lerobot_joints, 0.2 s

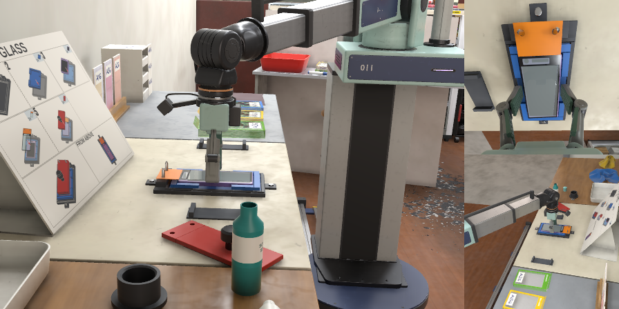R joints 33 85 184 139 0 -84 55, 705 -429 30, 2 0 -100, -100 -3 -2, 69. Torso joints 641. Camera 1732 -334 381, -95 -6 -29, -7 100 2
{"j1.pos": 33.3, "j2.pos": 84.6, "j3.pos": 183.6, "j4.pos": 138.6, "j5.pos": 0.4, "j6.pos": -83.6, "j7.pos": 54.7, "grip.pos": 72, "t1.pos": 640.7}

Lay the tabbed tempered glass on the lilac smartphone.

{"j1.pos": 33.3, "j2.pos": 84.7, "j3.pos": 183.6, "j4.pos": 138.5, "j5.pos": 0.4, "j6.pos": -83.6, "j7.pos": 54.7, "grip.pos": 78, "t1.pos": 640.7}
